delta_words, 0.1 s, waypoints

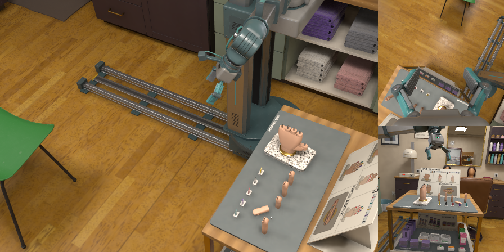R -6 1048 1084, -52 85 2, 3 -1 100, 96. Base. Camera 2165, -5 75 66, 100 7 0

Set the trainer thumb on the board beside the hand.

R right 6 down 13 near 12 tipaway 0 close 40 B501500500
